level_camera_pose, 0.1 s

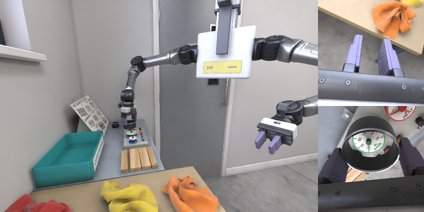R -203 313 927, 0 100 0, 51 0 86, 84. L 349 238 437, -75 50 -44, -50 0 86, 29. Base. Camera 1292, 0 22 98, 100 1 0
R449578482500600500551500586084 L587559359425550456450500586029 B500500500

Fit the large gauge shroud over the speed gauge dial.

R452584478500600500554500584074 L587559359425550457450500587029
